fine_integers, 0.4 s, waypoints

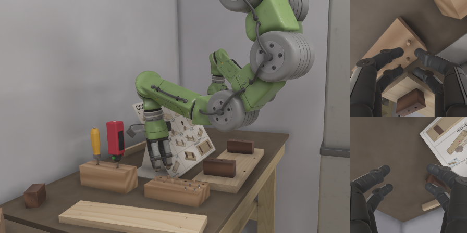R 422 -484 160, 11 -9 -99, 64 77 0, 58, tips 18 -37 147, 18 37 147, -18 37 147, -18 -37 146. L 400 72 90, -7 -7 -99, 70 -72 0, 16, tips 18 16 147, 18 -16 147, -18 -16 147, -18 16 146. Base. Camera -112 932 420, 46 -87 -17, -89 -46 -4
42162,-48402,16012,10285,28281,-748,5771,1813,-3687,14655,1842,3684,14655,-1842,3680,14666,-1842,-3689,14643,39998,7233,8989,28678,11676,-1502,1643,1829,1645,14651,1842,-1598,14666,-1842,-1638,14664,-1842,1634,14641,0,0,0

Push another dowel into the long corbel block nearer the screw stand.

42138,-48397,16021,10286,28282,-748,5748,1807,-3612,14669,1842,3642,14632,-1842,3730,14638,-1842,-3638,14675,40076,7579,7736,28713,11694,-1467,1683,1830,1611,14675,1842,-1694,14722,-1842,-1671,14722,-1842,1666,14702,-1,-1,4
